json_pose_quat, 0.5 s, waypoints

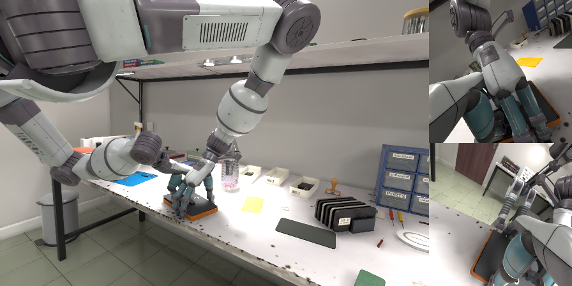R 457 -270 18, 1 2 -100, -93 36 0, 118, tips 21 -14 152, 30 123 153, 6 124 152. L 479 -208 30, 14 -6 -99, -96 24 -15, 2, tips 22 -40 134, 27 -70 137, 9 -55 84. Base. Camera -154 -630 362, 89 43 -16, 45 -89 4
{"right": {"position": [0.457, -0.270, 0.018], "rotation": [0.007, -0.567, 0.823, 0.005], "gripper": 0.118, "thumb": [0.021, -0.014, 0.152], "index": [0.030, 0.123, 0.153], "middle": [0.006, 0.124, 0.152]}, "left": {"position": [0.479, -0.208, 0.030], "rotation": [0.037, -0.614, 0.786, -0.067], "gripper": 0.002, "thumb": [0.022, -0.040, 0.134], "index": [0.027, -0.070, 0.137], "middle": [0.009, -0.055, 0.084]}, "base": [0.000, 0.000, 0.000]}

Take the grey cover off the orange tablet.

{"right": {"position": [0.460, -0.272, 0.019], "rotation": [0.004, -0.563, 0.827, -0.002], "gripper": 0.119, "thumb": [0.021, -0.019, 0.149], "index": [0.030, 0.127, 0.154], "middle": [0.006, 0.129, 0.153]}, "left": {"position": [0.481, -0.208, 0.036], "rotation": [0.037, -0.611, 0.788, -0.067], "gripper": 0.000, "thumb": [0.027, -0.060, 0.124], "index": [0.031, -0.051, 0.124], "middle": [0.009, -0.055, 0.082]}}
